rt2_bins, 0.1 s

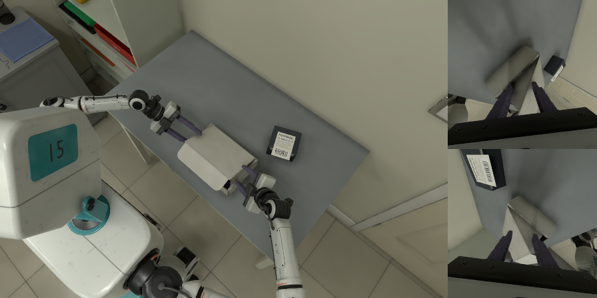R 474 -182 941, 31 67 -67, -85 -13 -52, 55. L 498 75 911, 24 -72 -65, 77 -27 58, 53. Base. Camera 146 -348 1932, 34 26 -90, 61 -79 0

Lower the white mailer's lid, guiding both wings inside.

0 116 131 135 133 136 120 130 128 128 127 128 128 128 149 128 128 128
